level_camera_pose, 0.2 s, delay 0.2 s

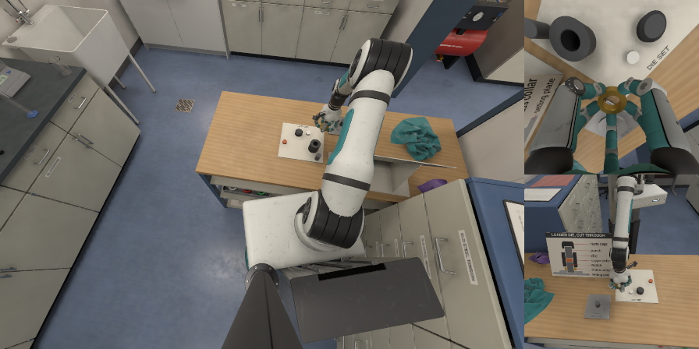R 339 839 652, -1 100 0, 46 1 89, 39, tips 0 -28 146, 27 -8 146, 16 23 147, -16 22 146, -25 -8 146. Base. Camera 934, 0 92 40, 100 0 0
R585710413499600500546501589039t500500500i500500500m500500500r500500500l500500500 B500500500

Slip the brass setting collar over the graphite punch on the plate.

R607710425500600500546500589024t500515493i480505490m486481488r513484490l518506490
